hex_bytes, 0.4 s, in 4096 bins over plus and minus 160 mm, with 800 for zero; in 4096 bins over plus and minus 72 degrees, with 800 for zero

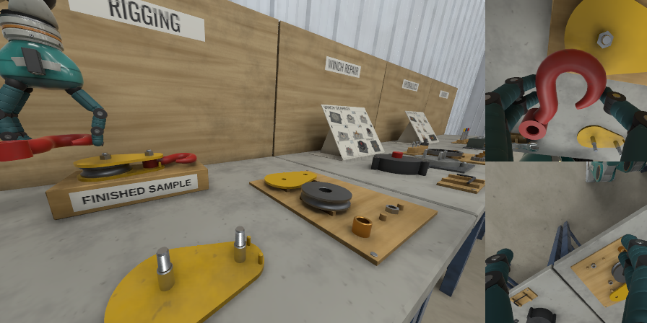R 385 -78 79, 0 100 0, -100 0 7, 126, tips 0 -75 146, 12 74 147, -12 74 147. L -323 34 291, 1 100 -1, 81 0 59, 68, tips 0 47 145, 12 -39 147, -12 -38 147. Base. Head 4 14. Camera 174, 0 24 97, 100 0 0

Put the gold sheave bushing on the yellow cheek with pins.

8008008008008008000008008008008008008008008008008008008008008008009368008008008008008008008008008096558AA800800
